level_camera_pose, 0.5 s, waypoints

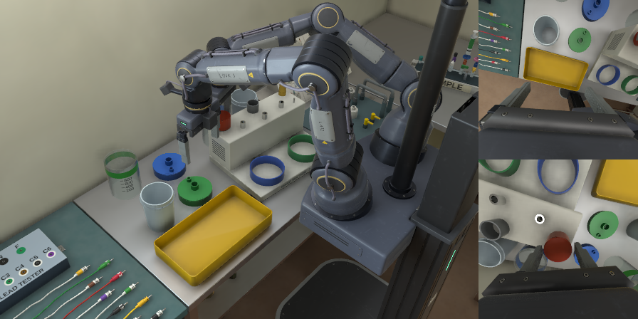R -55 931 1253, 0 100 0, -46 0 -89, 64. L -97 804 956, 1 100 0, 56 -1 83, 110. Base. Camera 1121, 0 66 75, 100 0 0
R486733563500600500454500411064 L476701489501600500556499583110 B500500500

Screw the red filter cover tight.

R486733563500600500453500412056
